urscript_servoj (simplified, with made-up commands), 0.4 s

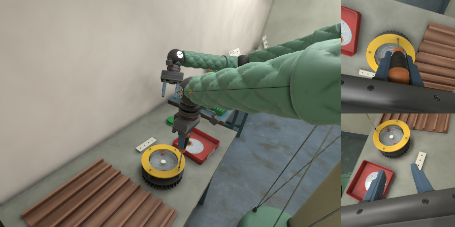R joints 43 45 -43 91 96 -72 -57, 835 -241 264, 7 71 -70, 99 -10 0, 50. L joints 96 28 -119 99 91 -63 -142, 769 63 228, 0 0 -100, 52 85 0, 27. Torso joints 882. Base. Camera 841 551 658, -2 -85 -53, -100 -3 9
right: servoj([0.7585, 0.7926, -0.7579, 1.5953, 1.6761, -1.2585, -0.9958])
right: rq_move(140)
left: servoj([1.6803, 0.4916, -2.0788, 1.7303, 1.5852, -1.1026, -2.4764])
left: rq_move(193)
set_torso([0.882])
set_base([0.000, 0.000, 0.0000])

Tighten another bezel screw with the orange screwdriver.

right: servoj([0.7560, 0.7921, -0.7586, 1.5936, 1.6753, -1.2563, -0.9989])
left: servoj([1.6835, 0.4879, -2.0859, 1.7266, 1.5953, -1.0993, -1.6463])
left: rq_move(254)
set_torso([0.884])
